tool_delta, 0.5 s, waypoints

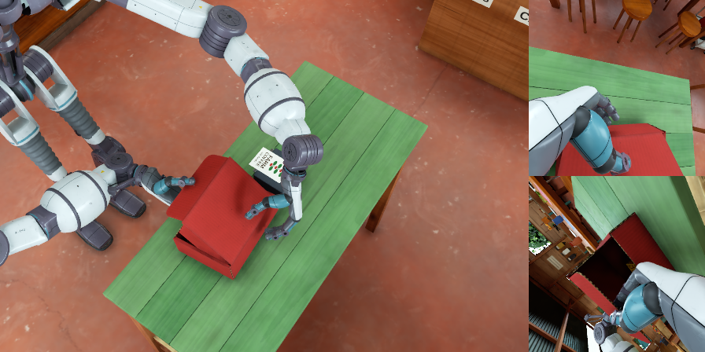R -193 1384 750, 74 -67 -10, 58 71 -40, 0, tips 20 47 153, 26 66 155, 6 64 152. L -2 1441 658, -80 52 -30, -60 -75 28, 70, tips 21 -13 153, 30 -103 154, 6 -104 155. Base. Camera 1565, 0 87 49, 100 0 0

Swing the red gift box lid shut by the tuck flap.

R502492505475500509501t500500500i501500500m500501500 L500500500500500500499t500500500i500500500 B500500500
